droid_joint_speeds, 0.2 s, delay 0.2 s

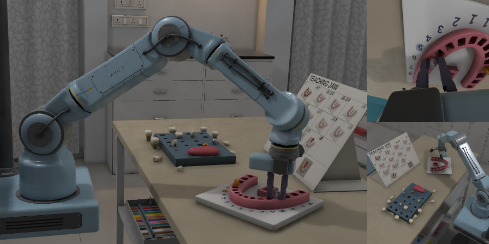R joints 18 48 -20 79 -1 66 66, 588 -300 55, -1 0 -100, -81 59 0, 19. Torso joints 522. Base. Camera 41 -1372 494, 26 94 -23, 96 -26 3

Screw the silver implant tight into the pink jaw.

[0.09, -0.01, 0.18, 0.01, -0.13, -0.07, -0.59, 0.73, 0.000, 0.000, 0.000, 0.00]
